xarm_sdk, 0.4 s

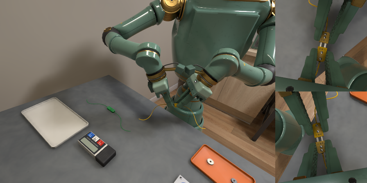R 399 -220 114, 1 49 -87, 100 -1 1, 15. L 400 -179 114, 0 -49 -87, -100 0 0, 15. Camera 861 -330 459, -83 -4 -56, -8 99 6
right.set_servo_cartesian([399.4, -220.3, 114.0, 179.4, -29.6, 90.0])
right.set_gripper_position(114)
left.set_servo_cartesian([399.6, -178.6, 114.4, 179.8, -29.7, -89.8])
left.set_gripper_position(118)

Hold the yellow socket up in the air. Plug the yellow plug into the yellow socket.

right.set_servo_cartesian([399.3, -205.2, 114.4, 179.4, -31.1, 90.3])
right.set_gripper_position(0)
left.set_servo_cartesian([399.0, -180.2, 114.5, 179.8, -30.0, -89.8])
left.set_gripper_position(0)
